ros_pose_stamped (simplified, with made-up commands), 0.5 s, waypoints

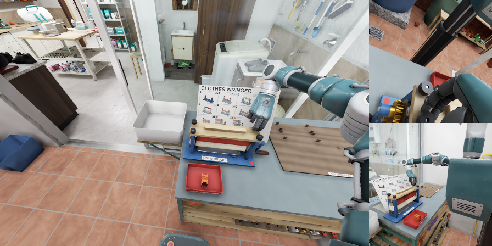R 564 -253 202, 1 0 -100, -95 33 0, 17, tips 15 29 124, 24 62 126, 6 61 125, -10 43 56, -22 42 51. Base. Camera 135 8 624, 69 10 -72, 14 -99 0
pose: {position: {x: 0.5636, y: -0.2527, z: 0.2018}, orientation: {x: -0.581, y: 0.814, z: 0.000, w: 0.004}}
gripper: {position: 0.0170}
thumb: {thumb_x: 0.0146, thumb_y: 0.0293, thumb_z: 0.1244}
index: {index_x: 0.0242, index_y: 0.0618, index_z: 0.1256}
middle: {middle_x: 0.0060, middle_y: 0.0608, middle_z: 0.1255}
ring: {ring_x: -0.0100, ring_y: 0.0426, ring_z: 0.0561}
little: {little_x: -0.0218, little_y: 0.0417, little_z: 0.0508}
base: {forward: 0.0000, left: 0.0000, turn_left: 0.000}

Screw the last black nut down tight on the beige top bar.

pose: {position: {x: 0.5632, y: -0.2541, z: 0.2028}, orientation: {x: -0.081, y: 0.997, z: 0.004, w: 0.006}}
gripper: {position: 0.0019}
thumb: {thumb_x: 0.0174, thumb_y: 0.0452, thumb_z: 0.1204}
index: {index_x: 0.0221, index_y: 0.0514, index_z: 0.1221}
middle: {middle_x: 0.0060, middle_y: 0.0577, middle_z: 0.1234}
ring: {ring_x: -0.0103, ring_y: 0.0420, ring_z: 0.0564}
little: {little_x: -0.0213, little_y: 0.0414, little_z: 0.0510}
